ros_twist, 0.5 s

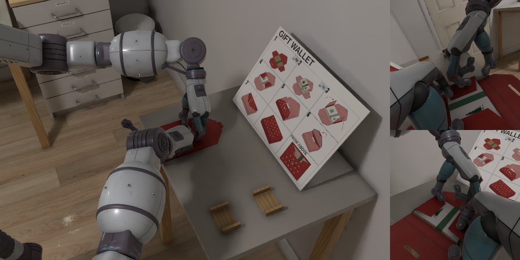R 580 193 836, -6 25 -96, 88 46 6, 21, tips 24 29 134, 25 88 135, 9 54 93. L 643 269 839, -22 -16 -96, -25 96 -10, 31, tips 24 -23 135, 24 -94 137, 8 -54 93. Camera 491 -621 1820, 13 67 -73, 98 -18 0

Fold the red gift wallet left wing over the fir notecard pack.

right_twist: {linear: {x: 0.000, y: 0.000, z: 0.000}, angular: {x: 0.00, y: 0.00, z: 0.00}}
right_gripper: {position: 0.023}
right_thumb: {thumb_x: 0.000, thumb_y: 0.000, thumb_z: 0.000}
right_index: {index_x: 0.000, index_y: 0.000, index_z: 0.000}
right_middle: {middle_x: 0.000, middle_y: 0.000, middle_z: 0.000}
left_twist: {linear: {x: 0.001, y: -0.007, z: -0.001}, angular: {x: 0.00, y: 0.00, z: 0.00}}
left_gripper: {position: 0.032}
left_thumb: {thumb_x: 0.000, thumb_y: 0.000, thumb_z: 0.000}
left_index: {index_x: 0.000, index_y: 0.000, index_z: 0.000}
left_middle: {middle_x: 0.000, middle_y: 0.000, middle_z: 0.000}
